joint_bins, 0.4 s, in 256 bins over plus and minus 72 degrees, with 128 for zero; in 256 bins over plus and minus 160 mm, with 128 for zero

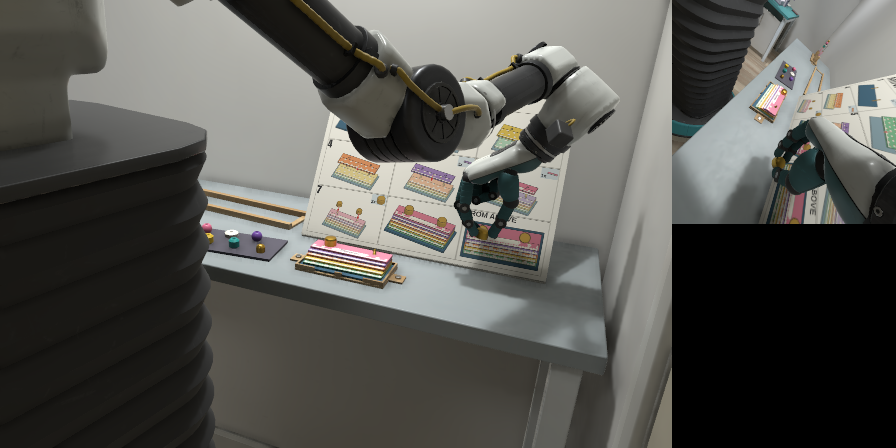R joints 46 20 55 51 -112 -100, 517 -316 88, 0 0 -100, -17 98 0, 12, tips 15 30 124, 24 57 125, 6 57 125, -10 43 56, -22 42 51. Torso joints 416. Base. Camera -269 -561 390, 78 51 -36, 56 -83 4

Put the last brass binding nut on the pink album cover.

128 128 128 128 128 128 0 128 128 128 128 128 128 128 128 128 128 128 128 128 128 128 128 113 183 125
